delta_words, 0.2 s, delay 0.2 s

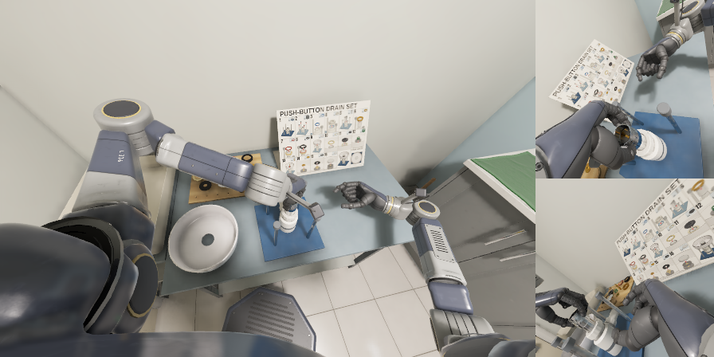R 246 514 322, -97 14 -21, -21 0 98, 28, tips 15 17 124, 15 76 125, 7 44 74, -10 40 66, -22 39 59. L 73 481 284, 0 100 0, -58 0 -82, 31, tips 15 -24 124, 24 -70 125, 6 -70 124, -10 -43 56, -22 -41 51. Base. Head 13 52. Camera 664, 0 79 62, 100 0 0

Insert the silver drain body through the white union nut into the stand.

R right 0 close 1t500500501i500500500m500500500r500500500l500500500 L right 0 open 7t500504500i500496500m500496500r500500500l501501501 B500500500
